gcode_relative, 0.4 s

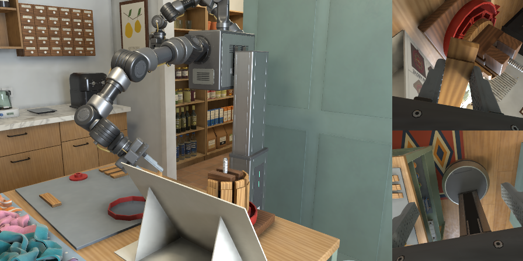R 452 -12 522, 0 0 -100, 0 -100 0, 110. L -123 696 181, -63 -41 -66, -43 -52 74, 33. Base. Camera -821 1469 563, 56 -80 -22, -82 -57 0

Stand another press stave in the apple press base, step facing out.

T2 G91 G1 X-12.7 Y-19.1 Z-0.3 A-13.3 B-1.7 C-10.1 S23.6
